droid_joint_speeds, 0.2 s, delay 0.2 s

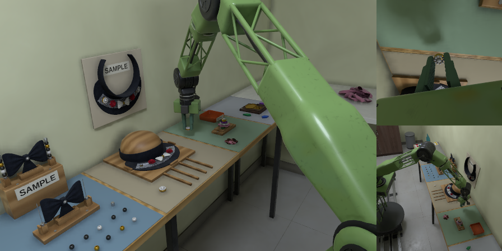R joints 12 53 83 0 44 37, 969 -202 39, 0 0 -100, -76 -65 0, 21. Torso joints 616. Base. Camera -49 427 558, 78 -49 -38, -54 -84 -4

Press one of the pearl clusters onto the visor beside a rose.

[-0.20, -0.21, 0.42, 0.01, -0.22, -0.26, 1.00, 0.000, 0.000, 0.000, 0.00]
